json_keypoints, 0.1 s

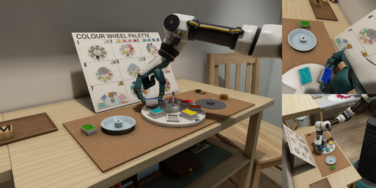R 480 -399 57, -14 10 -99, 94 31 -10, 36, tips 15 21 124, 24 71 125, 7 72 125, -10 43 58, -22 41 52. Base. Camera 236 162 256, 43 -86 -29, -89 -45 -1
{"arm": {"points": [496.6, -410.4, 175.8, 453.5, -407.6, 60.4, 506.3, -390.2, 54.6], "thumb": [15.2, 20.7, 124.2], "index": [24.1, 71.4, 125.2], "middle": [6.6, 71.9, 124.8], "ring": [-9.8, 42.5, 57.6], "little": [-21.8, 41.4, 52.1]}, "base": [0.0, 0.0, 0.000]}

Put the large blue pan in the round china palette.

{"arm": {"points": [496.9, -408.5, 165.7, 460.0, -405.1, 49.7, 499.1, -392.5, 45.0], "thumb": [16.2, 30.7, 123.2], "index": [23.5, 66.0, 124.2], "middle": [6.5, 67.6, 123.8], "ring": [-9.9, 42.7, 57.4], "little": [-21.8, 41.4, 51.2]}}
